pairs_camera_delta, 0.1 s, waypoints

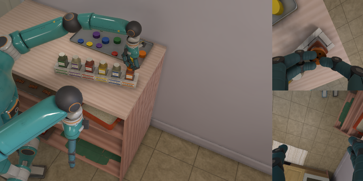R -197 174 882, -8 65 76, 5 -76 65, 126, tips 0 -75 146, 12 74 147, -12 74 147. L -29 -121 1356, -8 65 76, 56 66 -51, 5, tips 0 12 127, 12 -10 129, -12 -10 129. Base. Camera 1947, 8 -65 -76

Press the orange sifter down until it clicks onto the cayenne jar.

L: position x=-1 y=+5 z=+6 grip=+4 thumb thumb_x=+0 thumb_y=+2 thumb_z=+2 index index_x=+0 index_y=-2 index_z=+2 middle middle_x=+0 middle_y=-2 middle_z=+2 | base forward=+0 left=+0 turn_left=+0.0
